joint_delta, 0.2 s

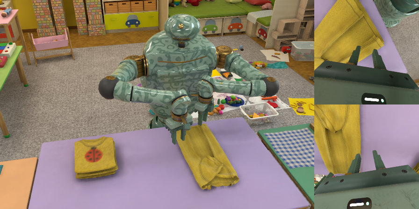R joints 119 32 -103 110 127 -96 87, 499 -114 852, 0 1 -100, 30 -95 -1, 36. L joints 100 25 -89 135 119 -112 5, 350 59 816, 1 -3 -100, -63 78 -2, 36. Torso joints 168. Base. Camera 1423 -425 1683, -81 19 -55, 23 97 -1

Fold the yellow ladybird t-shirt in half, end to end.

R496510508550500489456500 L516503486499507510553500
